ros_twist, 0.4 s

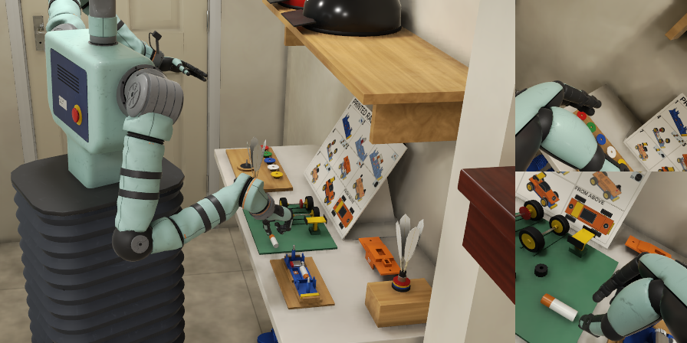R 322 -286 866, 14 35 -92, 93 -37 0, 10, tips 12 23 105, 13 55 106, 5 36 62. L 428 298 1106, 35 -90 -25, -84 -42 34, 81, tips 13 10 103, 18 -89 104, 3 -89 105. Base. Camera -619 -1516 1747, 53 74 -42, 82 -57 3

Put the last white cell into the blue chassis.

right_twist: {linear: {x: 0.000, y: 0.005, z: -0.020}, angular: {x: 0.00, y: 0.00, z: 0.00}}
right_gripper: {position: 0.010}
right_thumb: {thumb_x: 0.000, thumb_y: 0.000, thumb_z: 0.000}
right_index: {index_x: 0.000, index_y: 0.000, index_z: 0.000}
right_middle: {middle_x: 0.000, middle_y: 0.000, middle_z: 0.000}
left_twist: {linear: {x: 0.000, y: -0.001, z: 0.000}, angular: {x: 0.00, y: 0.00, z: 0.00}}
left_gripper: {position: 0.081}
left_thumb: {thumb_x: 0.000, thumb_y: 0.000, thumb_z: 0.000}
left_index: {index_x: 0.000, index_y: 0.000, index_z: 0.000}
left_middle: {middle_x: 0.000, middle_y: 0.000, middle_z: 0.000}
cmd_vel: {linear: {x: 0.000, y: 0.000}, angular: {z: 0.000}}
